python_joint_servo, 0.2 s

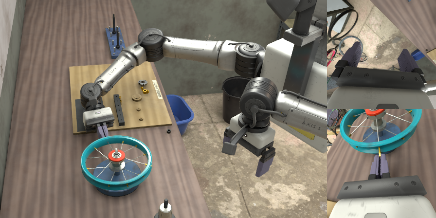R joints 85 64 -100 79 -17 55 -93, 590 -352 910, 27 88 -38, 96 -29 0, 2. L joints 122 32 -98 94 118 -97 62, 500 136 1140, 0 0 -100, 0 -100 0, 94. Torso joints 222. Base. Camera 1157 561 1830, -54 -60 -60, -77 64 5
right.servo_j([1.485, 1.115, -1.747, 1.376, -0.295, 0.961, -1.616])
right.gripper.move(0.002)
left.servo_j([2.137, 0.557, -1.712, 1.640, 2.060, -1.701, 1.081])
left.gripper.move(0.094)
torso.move(0.222)
base.move(0.000, 0.000, 0.000)

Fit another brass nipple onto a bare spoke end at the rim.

right.servo_j([1.487, 1.114, -1.747, 1.376, -0.296, 0.961, -1.614])
right.gripper.move(0.000)
